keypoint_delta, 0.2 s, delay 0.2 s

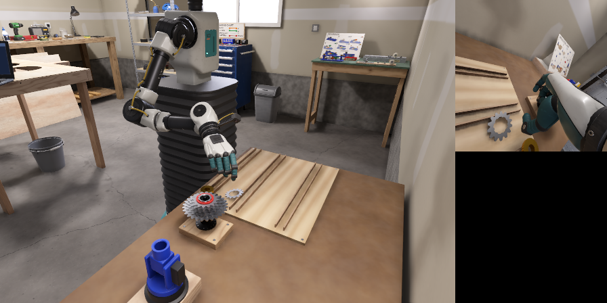R 7 422 674, 19 93 -32, 31 -36 -88, 36, tips 15 12 112, 15 82 113, 6 43 75, -10 40 66, -22 39 59. Base. Camera 1300, 0 44 90, 100 0 0

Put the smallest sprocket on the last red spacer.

R506524511515498523486514521t499500500i500500500m500500500r500500500l500500500 B500500500
